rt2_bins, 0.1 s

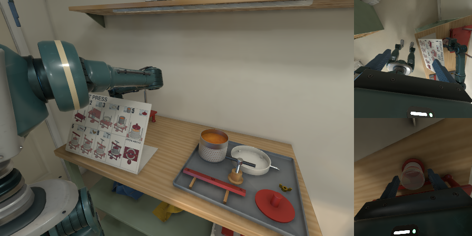R 406 -434 50, -1 -1 -100, 91 41 -1, 74. L 411 -66 553, 0 0 -100, 0 -100 0, 110. Base. Camera -480 -194 522, 71 -53 -45, -59 -81 2

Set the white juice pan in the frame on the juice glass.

0 128 128 138 128 128 128 83 128 128 128 128 128 128 0 128 128 128
